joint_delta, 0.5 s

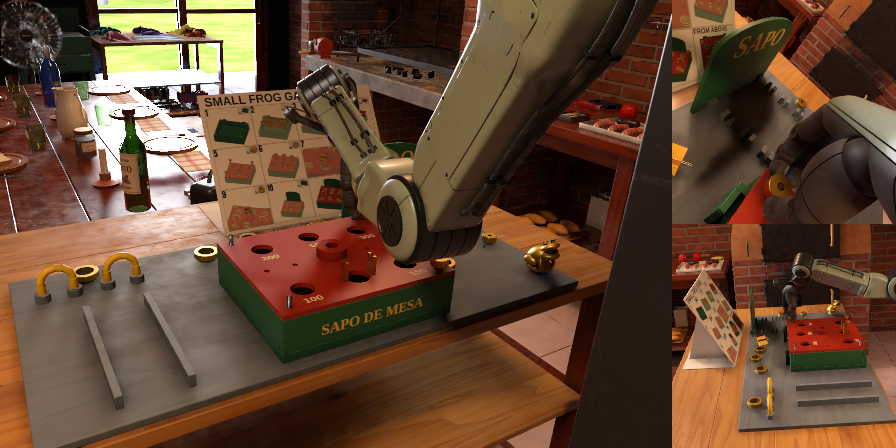R joints -6 26 84 -35 -94 65, 692 -46 112, 1 0 -100, 41 -91 0, 19, tips 19 36 148, 31 75 149, 8 74 150, -13 52 68. Torso joints 830. Base. Camera -285 308 522, 88 -27 -39, -28 -96 3

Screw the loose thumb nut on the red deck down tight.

R489619298472351834485t501512497i499496499m500496499r500499500
